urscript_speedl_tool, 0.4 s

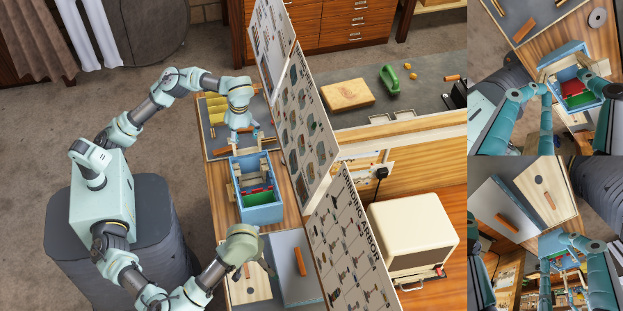R -31 1297 618, 8 93 36, -63 -23 74, 101, tips 0 -109 130, 29 16 146, -29 17 147. L -72 1274 1031, -10 99 -2, 98 10 18, 36, tips 0 64 146, 7 -1 145, -7 -1 145. Base. Camera 1527, -5 80 60, 100 7 0

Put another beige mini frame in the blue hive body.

speedl(in_tool([0.000, -0.002, 0.000, 0.00, 0.00, 0.00]), a=5) # right
rq_move(72) # right
set_thumb([0.000, 0.000, 0.000]) # right
set_index([0.000, 0.000, 0.000]) # right
set_middle([0.000, 0.000, 0.000]) # right
speedl(in_tool([-0.136, 0.014, 0.042, 0.00, -0.02, -0.01]), a=5) # left
rq_move(134) # left
set_thumb([0.000, 0.000, 0.000]) # left
set_index([0.000, 0.000, 0.000]) # left
set_middle([0.000, 0.000, 0.000]) # left
set_base([0.000, 0.000, 0.000])
